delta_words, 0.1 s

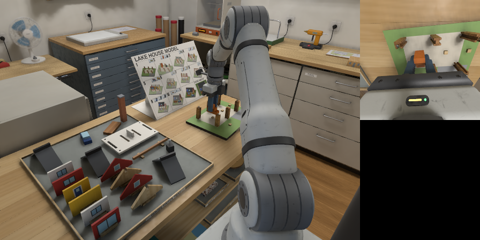R 148 519 960, 0 100 -1, 63 1 77, 24. Base. Camera 585, 0 52 85, 100 -1 0

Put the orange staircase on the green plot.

R down 11 near 1 tipaway 0 close 24 B500500500
